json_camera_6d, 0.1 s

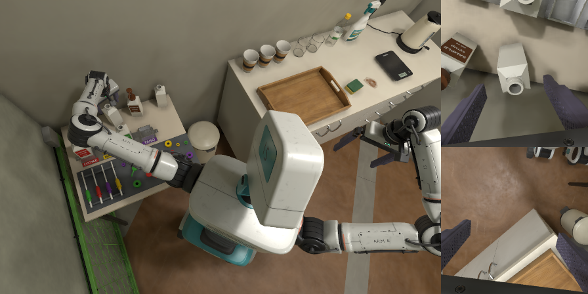R 475 30 823, -12 39 92, -90 -42 6, 128. L -553 -205 1150, -30 22 93, -66 66 -37, 85. Base. Camera 1231, 12 -39 -91
{"right": {"position": [0.475, 0.030, 0.823], "rotation": [-0.411, 0.820, -0.398, -0.904, -0.423, 0.063], "gripper": 0.128}, "left": {"position": [-0.553, -0.205, 1.150], "rotation": [0.693, 0.720, 0.047, -0.657, 0.657, -0.368], "gripper": 0.085}, "base": [0.000, 0.000, 0.000]}

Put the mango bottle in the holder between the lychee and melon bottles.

{"right": {"position": [0.475, 0.030, 0.823], "rotation": [-0.411, 0.820, -0.398, -0.904, -0.423, 0.063], "gripper": 0.128}, "left": {"position": [-0.556, -0.210, 1.152], "rotation": [0.695, 0.715, 0.072, -0.649, 0.667, -0.364], "gripper": 0.085}, "base": [0.000, 0.000, 0.000]}
